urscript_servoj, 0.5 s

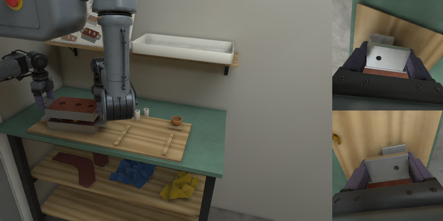R joints -12 6 -31 109 -18 -95 -49, 292 -59 111, 1 0 -100, -99 -14 -1, 74. L joints -29 -4 5 120 -35 -91 -54, 255 216 111, 1 -1 -100, 99 13 1, 74. Torso joints 772. Base. Camera -605 -541 651, 86 18 -47, 24 -97 5
servoj([-0.2082, 0.0992, -0.5336, 1.8940, -0.3179, -1.6621, -0.8486]) # right
rq_move(54) # right
servoj([-0.5083, -0.0656, 0.0829, 2.1028, -0.6045, -1.5822, -0.9355]) # left
rq_move(54) # left
set_torso([0.772])
set_base([0.000, 0.000, 0.0000])

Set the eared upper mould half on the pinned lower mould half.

servoj([-0.2004, 0.1045, -0.5384, 1.8558, -0.3164, -1.6272, -0.8425]) # right
rq_move(82) # right
servoj([-0.4991, -0.0313, 0.0637, 2.0637, -0.5957, -1.5516, -0.9056]) # left
rq_move(82) # left
set_base([0.000, 0.000, 0.0001])
